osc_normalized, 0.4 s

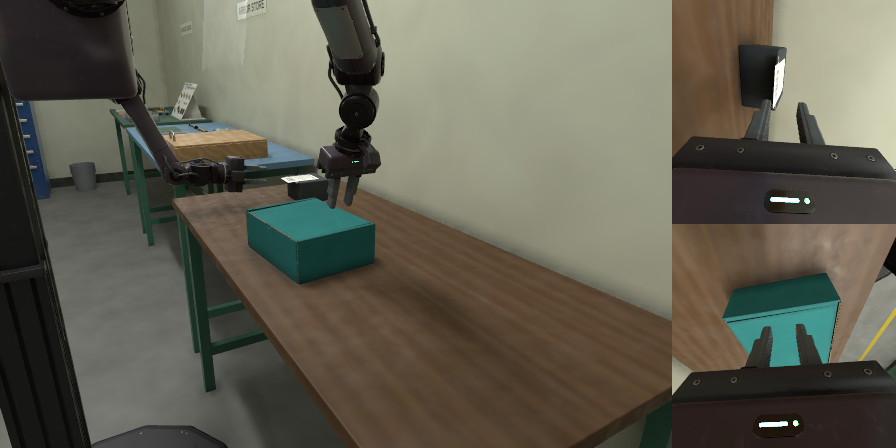R 488 -158 181, 0 34 -94, -100 1 0, 28. L 549 467 102, 99 -1 -14, 14 0 99, 31. Base. Camera 32 -950 446, 46 82 -33, 87 -49 0

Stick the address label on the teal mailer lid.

[0.002, 0.001, -0.149, 0.000, 0.000, 0.000, 0.48, 0.000, -0.003, -0.141, 0.000, 0.000, 0.000, 0.43, 0.000, 0.000, 0.000]
